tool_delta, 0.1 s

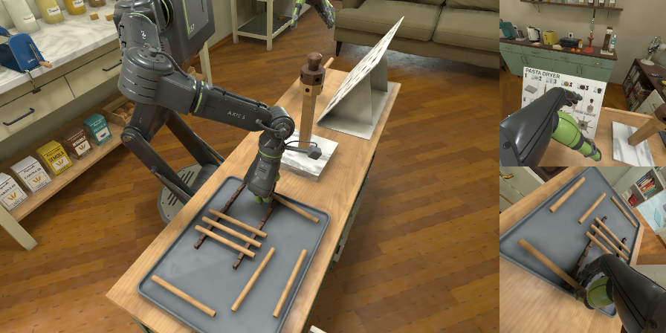R 33 635 542, 11 93 36, -50 37 -78, 8, tips 15 33 125, 24 57 126, 7 56 125, -10 41 60, -21 40 55. L 182 345 979, 1 76 -65, -100 1 -1, 96, tips 15 12 123, 21 -106 124, 4 -106 125, -13 -107 122, -28 -104 102. Base. Camera 1486, -2 70 72, 100 3 0

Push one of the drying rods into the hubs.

R501499499500500500492t500505499i499496499m500498499r500500499l500500500 L500500500
